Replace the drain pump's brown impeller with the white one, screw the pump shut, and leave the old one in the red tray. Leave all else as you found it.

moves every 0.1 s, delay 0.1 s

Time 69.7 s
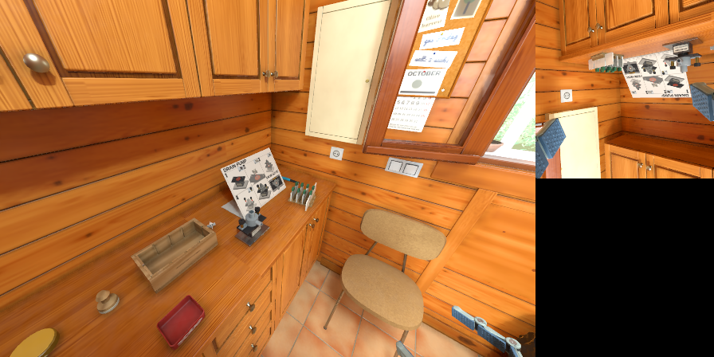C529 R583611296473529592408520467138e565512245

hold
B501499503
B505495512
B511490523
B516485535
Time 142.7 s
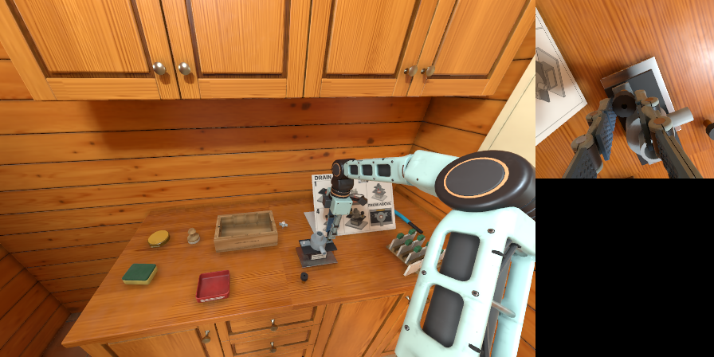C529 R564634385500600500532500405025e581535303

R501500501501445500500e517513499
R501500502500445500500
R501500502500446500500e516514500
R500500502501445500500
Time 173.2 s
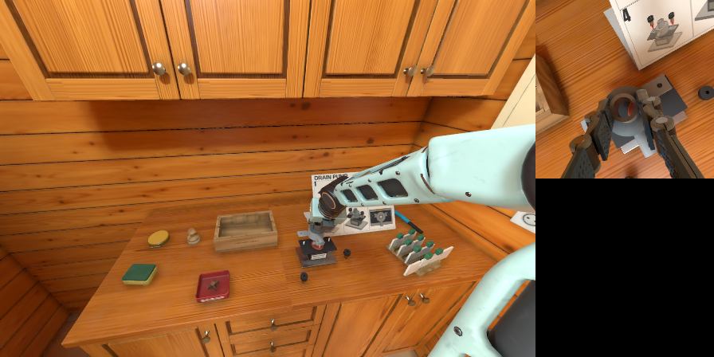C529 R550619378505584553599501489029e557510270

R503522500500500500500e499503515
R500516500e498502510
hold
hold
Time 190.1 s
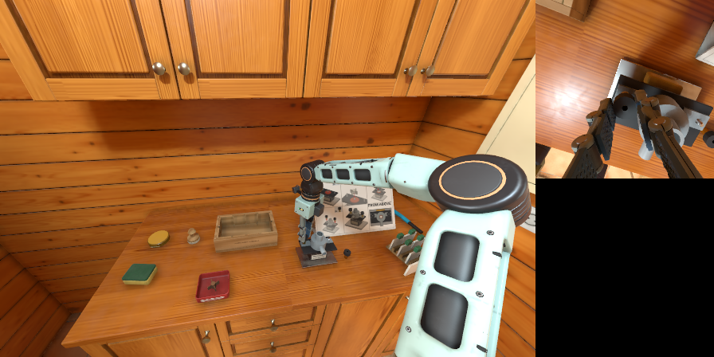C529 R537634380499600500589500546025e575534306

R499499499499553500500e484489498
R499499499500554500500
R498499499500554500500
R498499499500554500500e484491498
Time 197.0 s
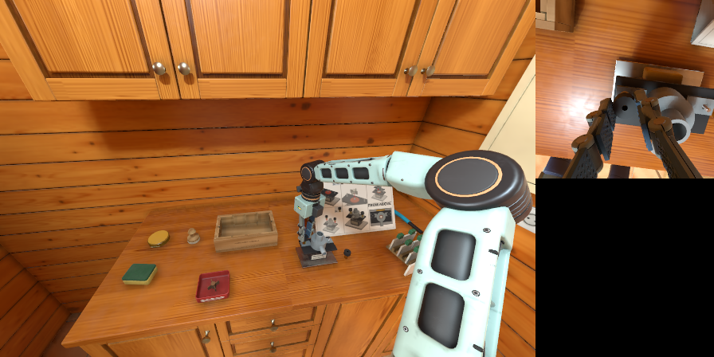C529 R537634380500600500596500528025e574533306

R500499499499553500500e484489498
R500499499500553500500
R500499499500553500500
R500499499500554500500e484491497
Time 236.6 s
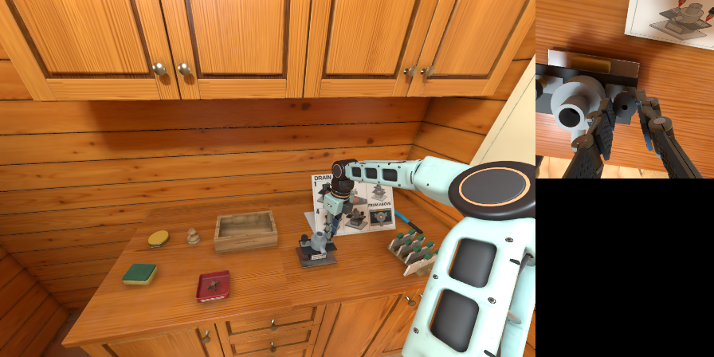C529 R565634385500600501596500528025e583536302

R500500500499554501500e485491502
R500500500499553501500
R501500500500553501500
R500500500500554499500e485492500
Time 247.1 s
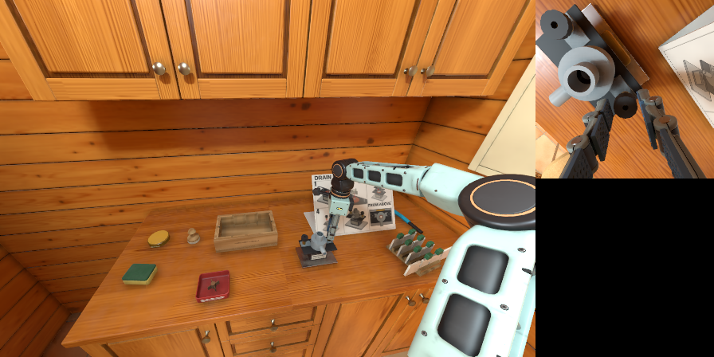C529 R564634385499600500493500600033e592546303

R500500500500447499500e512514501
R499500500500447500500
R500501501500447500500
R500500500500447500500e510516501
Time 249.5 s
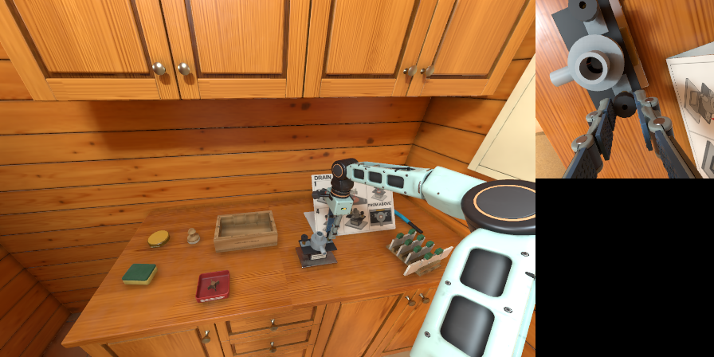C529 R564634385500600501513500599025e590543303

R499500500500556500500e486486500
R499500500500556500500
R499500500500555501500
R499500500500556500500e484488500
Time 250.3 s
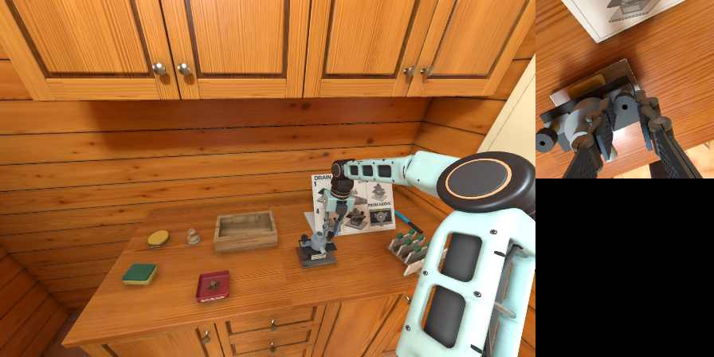C529 R564634385500600501595500469025e577533303

R498500500500555501500
R498500500500555501500e486493501
R498500500500555501500
R498500500500556501500
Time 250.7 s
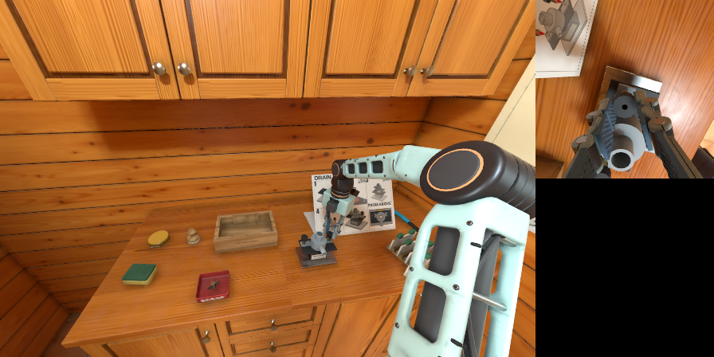C529 R564634385500600500541500409025e570529304

R498500500500555501500e486494501
R498500500501555501500
R498500500501555500500
R498499500500556500500e487496501
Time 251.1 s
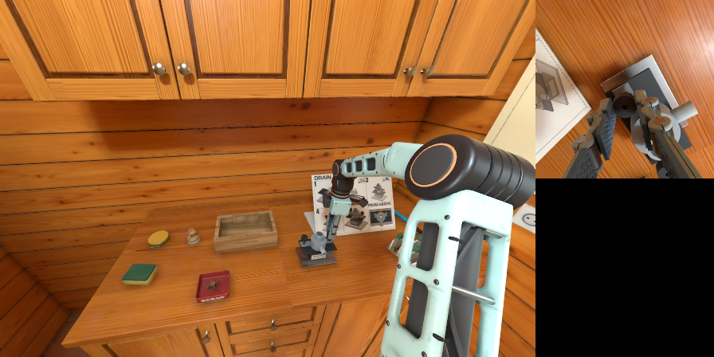C529 R564634385500600500470500405025e563527305

R498499501500551501500
R498499500500532501500
hold
R499499500500503499500
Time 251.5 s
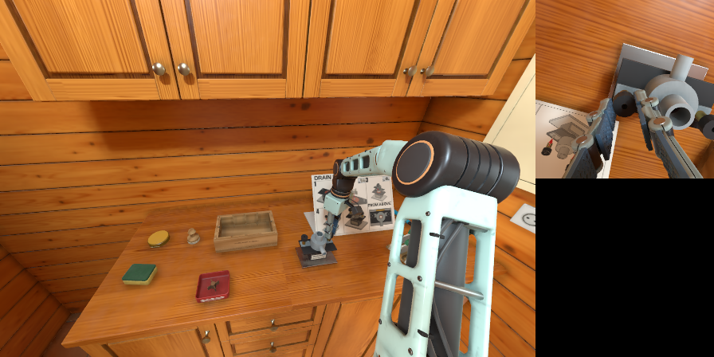C529 R564634385499600500422500437025e560526305

hold
hold
R499499500501501500514
R499499500501501500510
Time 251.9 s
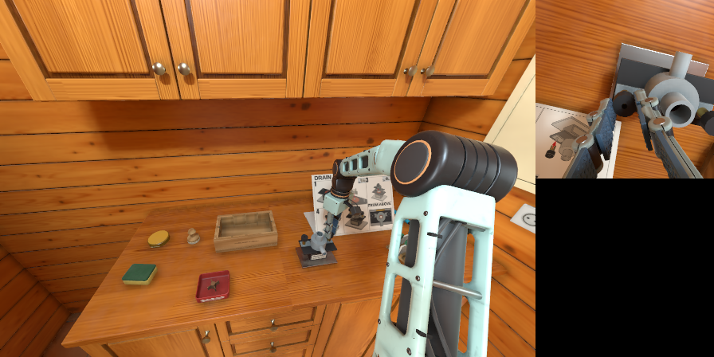C529 R564634385500600500422500438025e560526305

R499499500500500500500
hold
R500499500
R500488500
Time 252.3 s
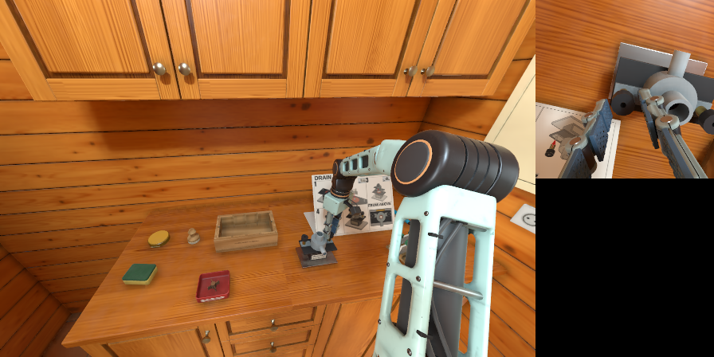C529 R564634385499600500421500438035e560526305

R500476499501499500525
R496473495504494499500
R491476490508487498500
R486476485513478496500
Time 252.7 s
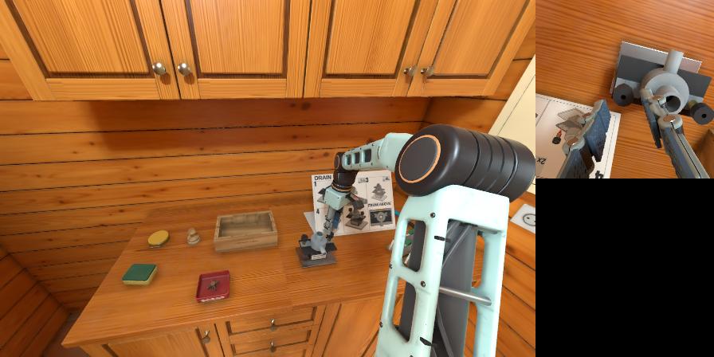C529 R562624383500600507428505431057e557520297

R485474481517472494500
R482474479518470491500
R480478478516472490500
R481484479513477491500
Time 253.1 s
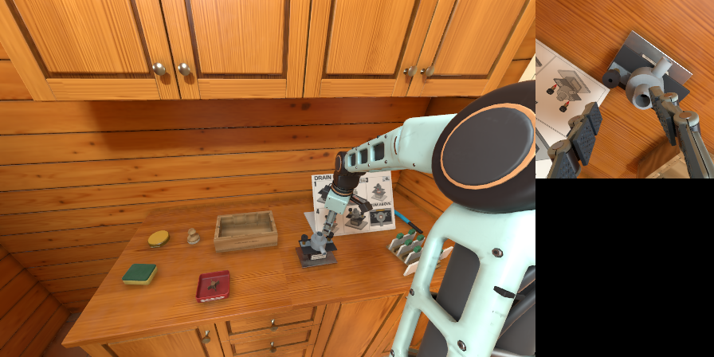C529 R555614375503595531460529413060e545509272

R485490482509484493500
R492496490504492496500
hold
hold
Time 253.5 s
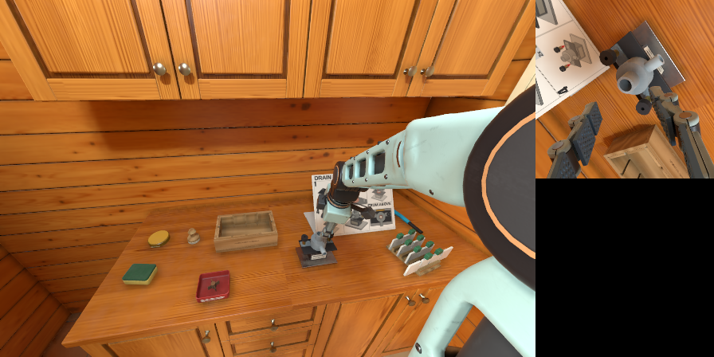C529 R550610369505590542480543412060e537507262

hold
R500500500500500500500
hold
R500500500
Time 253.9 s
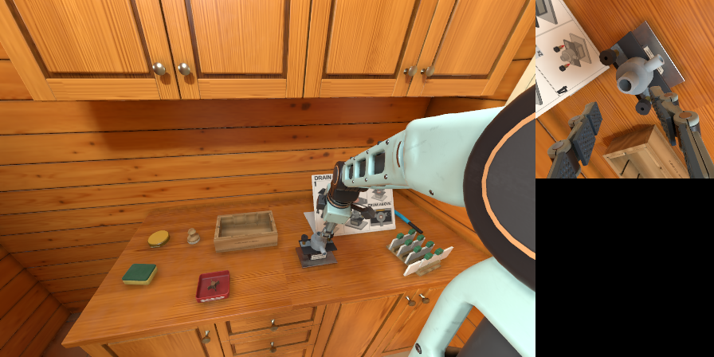C529 R550611369504591542480542412060e537507262

hold
hold
hold
hold
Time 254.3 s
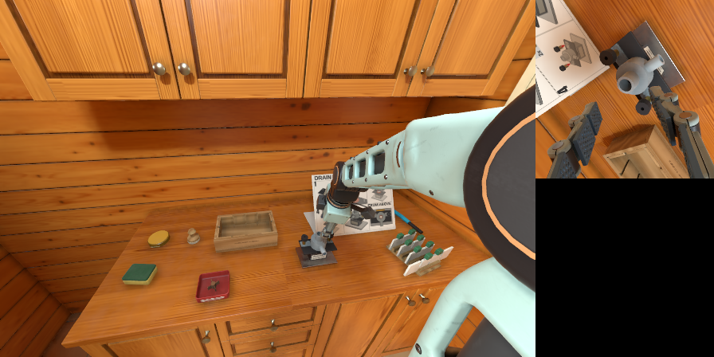C529 R550610369504591542480542412060e537507262

hold
hold
hold
hold
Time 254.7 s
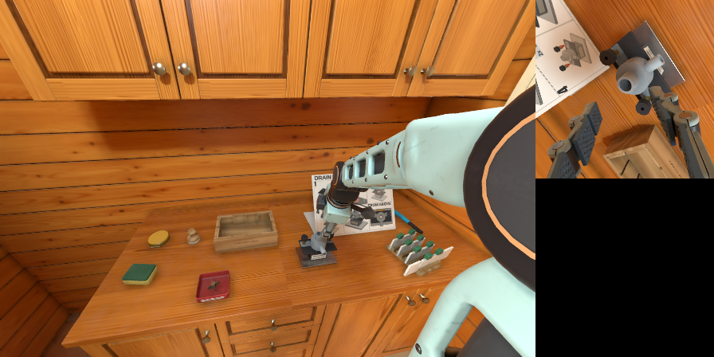C529 R550610369504591542480542412060e537507262

done
